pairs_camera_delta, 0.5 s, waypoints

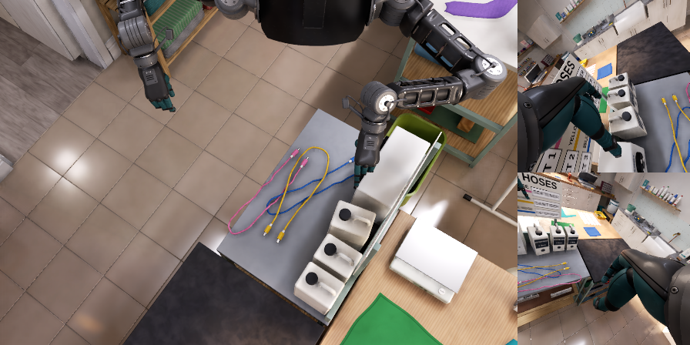R -253 -207 1349, 21 34 92, 14 92 -37, 22, tips 15 20 124, 16 70 125, 6 44 74, -10 40 66. L 287 -20 1331, 5 40 91, 16 -91 39, 72, tips 15 12 123, 16 -106 124, 6 -43 75, -10 -40 66. Base. Camera 1638, -5 -39 -92

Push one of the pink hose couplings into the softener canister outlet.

R: position x=+82 y=+33 z=+87 rotation rx=+0.5 ry=+2.9 rz=-11.3 grip=-18 thumb thumb_x=+1 thumb_y=+17 thumb_z=-3 index index_x=+1 index_y=-15 index_z=-3 middle middle_x=+0 middle_y=+0 middle_z=-2 ring ring_x=+0 ring_y=+0 ring_z=-2 | L: position x=+0 y=+0 z=+0 thumb thumb_x=+0 thumb_y=+0 thumb_z=+0 index index_x=+0 index_y=+0 index_z=+0 middle middle_x=+0 middle_y=+0 middle_z=+0 ring ring_x=+0 ring_y=+0 ring_z=+0 | base forward=+0 left=+0 turn_left=+0.0
